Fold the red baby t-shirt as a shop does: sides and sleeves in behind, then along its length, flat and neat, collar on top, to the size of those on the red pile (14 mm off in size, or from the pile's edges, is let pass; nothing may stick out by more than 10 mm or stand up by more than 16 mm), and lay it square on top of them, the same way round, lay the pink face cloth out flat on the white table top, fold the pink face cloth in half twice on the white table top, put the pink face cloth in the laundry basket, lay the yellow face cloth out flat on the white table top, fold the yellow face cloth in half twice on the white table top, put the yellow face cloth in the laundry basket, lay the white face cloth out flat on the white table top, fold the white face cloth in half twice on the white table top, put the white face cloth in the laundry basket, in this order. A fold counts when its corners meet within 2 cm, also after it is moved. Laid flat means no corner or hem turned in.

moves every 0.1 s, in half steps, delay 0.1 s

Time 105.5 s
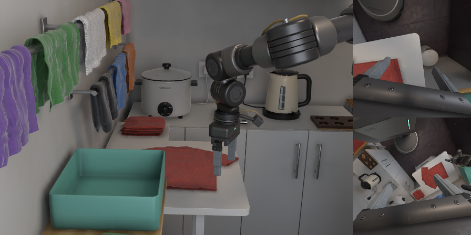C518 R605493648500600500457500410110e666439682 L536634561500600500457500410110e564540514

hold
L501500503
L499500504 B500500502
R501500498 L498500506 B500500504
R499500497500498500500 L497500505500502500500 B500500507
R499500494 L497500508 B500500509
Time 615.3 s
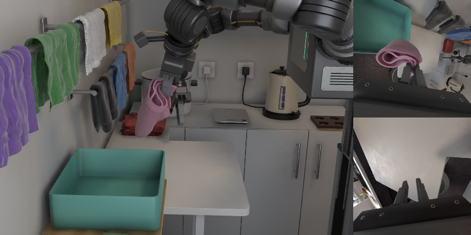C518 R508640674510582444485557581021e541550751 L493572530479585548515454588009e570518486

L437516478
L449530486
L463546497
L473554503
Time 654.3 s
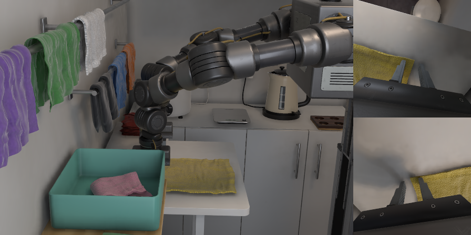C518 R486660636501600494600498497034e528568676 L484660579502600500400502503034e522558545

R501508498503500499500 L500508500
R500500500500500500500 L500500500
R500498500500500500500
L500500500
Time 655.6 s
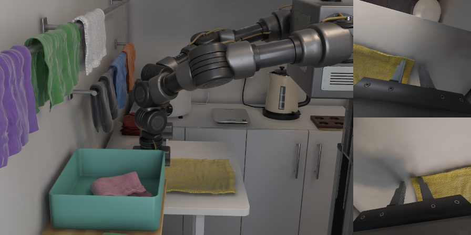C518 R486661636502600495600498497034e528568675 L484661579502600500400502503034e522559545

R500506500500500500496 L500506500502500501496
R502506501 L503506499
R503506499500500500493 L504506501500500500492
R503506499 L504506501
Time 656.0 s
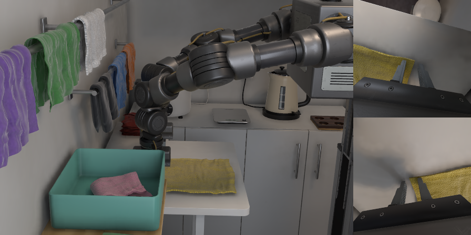C518 R487661636502600495600498497027e528569675 L485661579502600500400502503027e522559545

R503506499500500500496 L503508499500500500497
R504506501 L504506501
R504508501500500500497 L504506501500500500496
R504506501 L506506499
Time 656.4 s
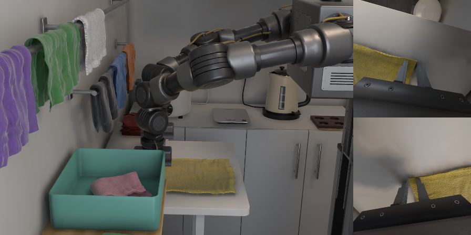C518 R487661636502600495600498497020e528569676 L485661579502600500400502503019e523559544

R504506501500500500495 L503508499500500500496
R506506499 L506506499
R506508499500500500497 L506506499500500500496
R506506499 L506508499
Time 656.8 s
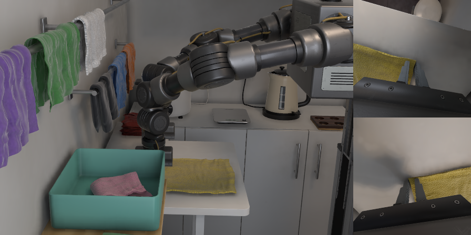C518 R488661636502600495600498497014e528569677 L486661579502600500400502503013e523559544

R507506500500500500493 L506508499500500500493
R510508500500500500493 L510506500500500500493
R510508500 L510506500
hold
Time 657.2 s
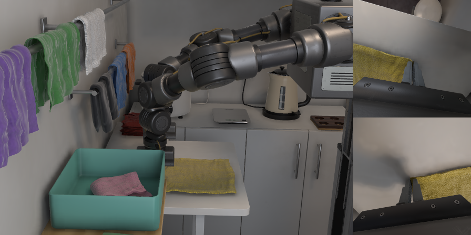C518 R489660636501600495600499497006e527569679 L487661579501600500400501503004e523559542

R504506501501500498500
R504506501
L503508499
hold
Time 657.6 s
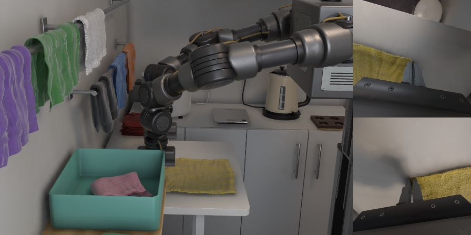C518 R489660636501600495600499497006e527569679 L488661579501600500400501503004e523559542

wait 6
R502504501500500500500 L501506498
R502498501500500500506 L501504498499500497500
R500494500 L501502498
R500492500499500502518 L501500498
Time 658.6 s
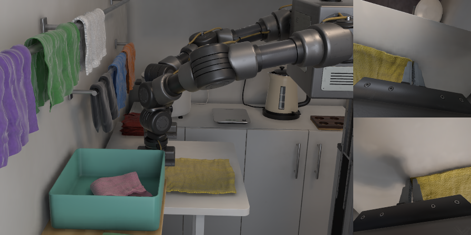C518 R490660636501600495600499497005e527569680 L488661579502600500400502503004e523559542

R503494499
R504496501500500500513 L503498499
R507500500
R506500499500498500511 L500498500
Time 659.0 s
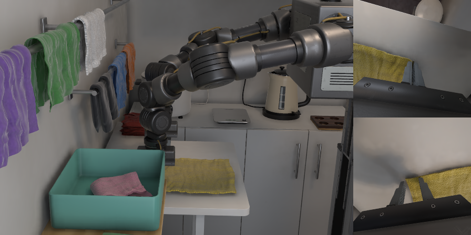C518 R490659636501600495600499496035e527568682 L488660579502600500400502503004e523559542

R506500499
R506500499 L500498500
hold
hold
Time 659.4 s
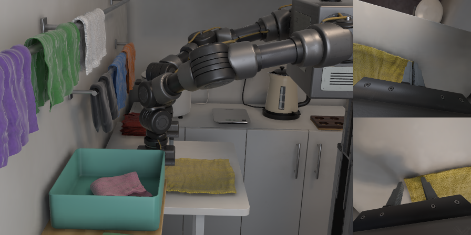C518 R491659636500600495600499497046e527568683 L488660579502600500400502503004e523558542

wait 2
R499504502
R499506502
R497508501
R497508501
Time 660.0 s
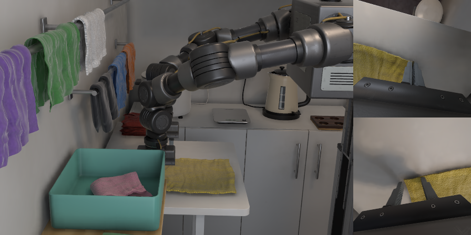C518 R491660636500600494600499497046e527569683 L488660579502600500400502503004e523558542

R497508501502502501500 L500500500
R497508501
R500500500500500500500
hold
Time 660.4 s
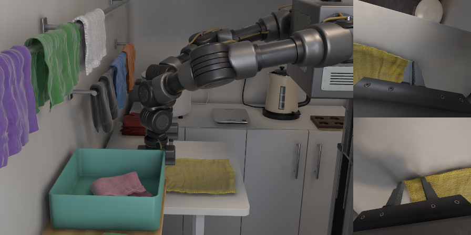C518 R490661636500600495600500497046e527569681 L488660579502600500400502503004e523558542

hold
hold
hold
hold
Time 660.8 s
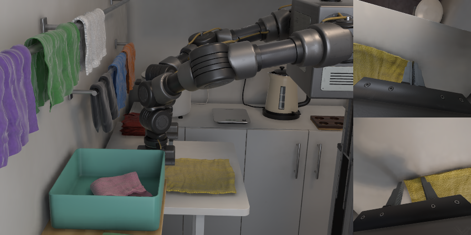C518 R491660636501600495600499497046e527569682 L488660579502600500400502503004e523558542

hold
R500504500
hold
R500504500
R500504500
R500506500
R500506500500500500496
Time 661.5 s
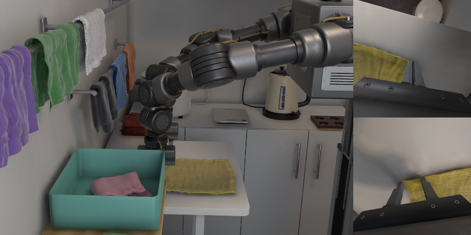C518 R491661636501600495600499497046e527569682 L488660579502600500400502503004e523558542

R503506499
R504506501501500503492
R504506501
R504506501500500500495
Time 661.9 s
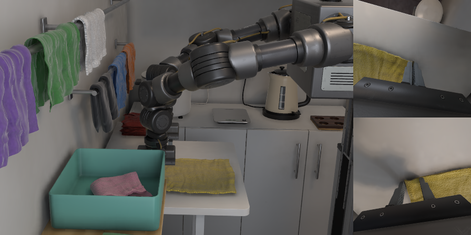C518 R491661636500600495600500497038e527569682 L488660579502600500400502503004e523558542

R506506499
R506506499500500500496
R507506500
R507506500499500502496
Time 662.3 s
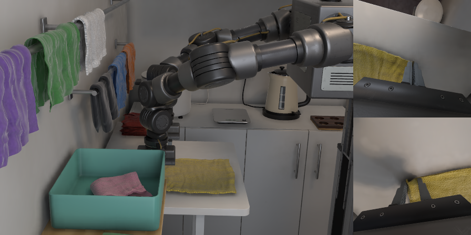C518 R492661636501600495600499497028e527569682 L488660579502600500400502503004e523558542

R507506500
R507506500500500500496
hold
R504506501500500500496
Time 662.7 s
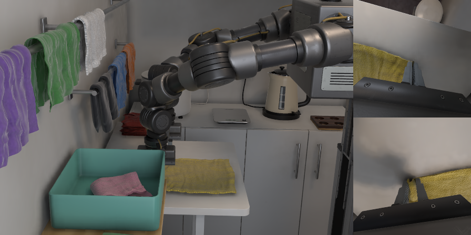C518 R493661636500600495600500497020e527570684 L488660579502600500400502503004e523558542

R507506500
R507506500500500500496
R507506500
R507506500500500500494
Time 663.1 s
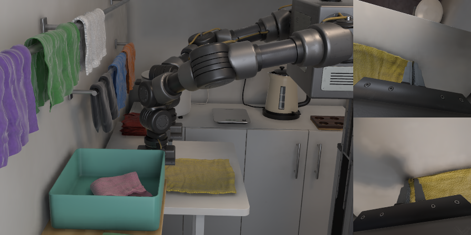C518 R494661636500600495600500497012e527570685 L488660579502600500400502503004e523558542

R510506500500500500494
R507506500
R507506500
hold
